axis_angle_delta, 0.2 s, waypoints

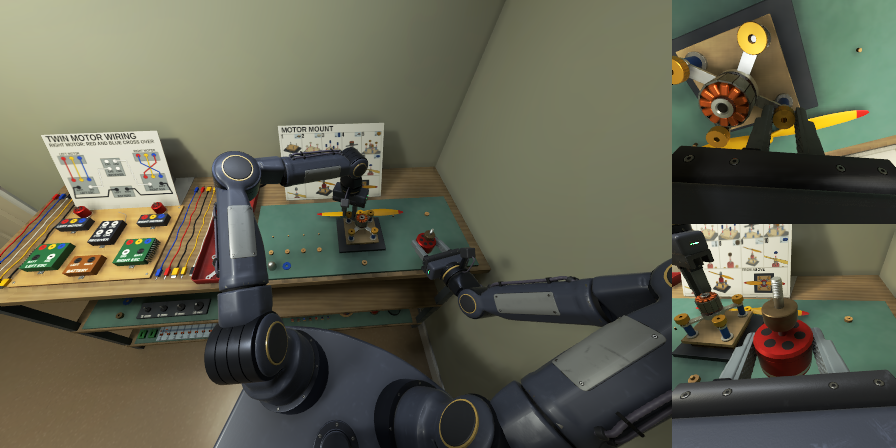R 504 -100 132, 78 57 -26, 59 -81 0, 57. L 563 166 97, 0 0 -100, -1 100 0, 23. Base. Head 20 52. Camera 45 26 716, 58 21 -79, 35 -94 0

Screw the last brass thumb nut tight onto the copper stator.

right position: 0.0 0.0 0.1; rotation: 0.38 -0.92 -0.03 0.1; gripper: 4.7
left position: -0.1 0.0 -0.1; rotation: -0.01 -0.05 -1.00 1.4; gripper: 3.4
head: -0.1 0.0
